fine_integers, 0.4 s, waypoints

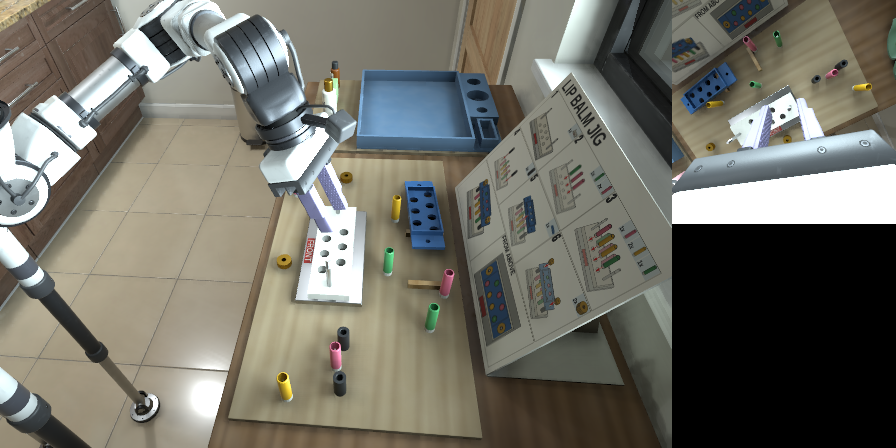R 668 -272 205, 28 -26 -92, -72 -70 -1, 36. Camera 509 -675 612, 27 66 -70, 92 -40 -3
66838,-27194,20472,27196,-11502,5482,3605

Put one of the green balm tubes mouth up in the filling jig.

75574,-25599,16766,28900,-6727,6654,3605
